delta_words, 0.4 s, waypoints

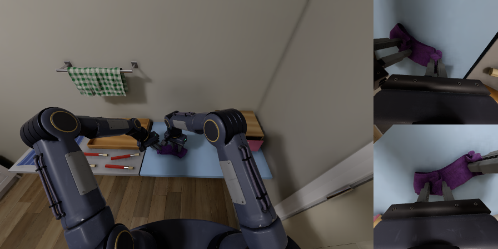R -58 675 475, 0 100 0, -89 0 45, 31. L -162 684 477, 43 90 7, -89 44 -14, 6. Base. Camera 1483, 0 71 70, 100 0 0

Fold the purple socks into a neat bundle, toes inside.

R left 2 up 1 away 1 L right 0 tipaway 0 close 6 B500500500
